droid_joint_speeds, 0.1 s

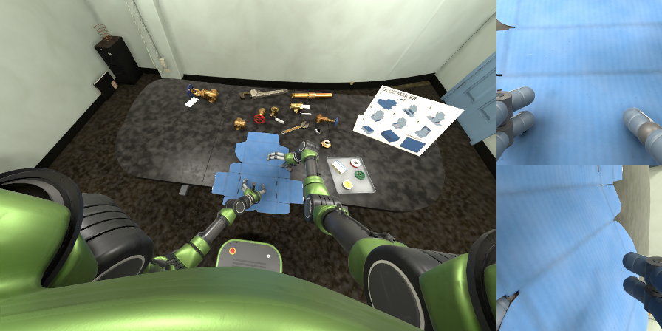R joints 1 27 53 20 -79 -90, 623 -71 805, 6 86 -51, 4 51 86, 78, tips 0 -49 145, 12 45 147, -12 46 147. L joints -29 -16 91 47 -22 55, 485 23 771, 84 -1 -55, -7 -99 -10, 76, tips 0 47 145, 12 -46 147, -12 -46 147. Torso joints 655. Base. Camera 98 8 1644, 50 6 -86, 13 -99 0

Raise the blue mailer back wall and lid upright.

[0.01, -0.25, 0.46, 0.02, 0.10, -0.34, 0.41, 0.000, 0.000, 0.000, 0.000, 0.000, 0.000, 0.000, 0.000, 0.000, 0.00, 0.00, 0.00, 0.00, 0.00, 0.01, 0.40, 0.000, 0.000, 0.000, 0.000, 0.000, 0.000, 0.000, 0.000, 0.000, 0.000, 0.000, 0.000, 0.00]
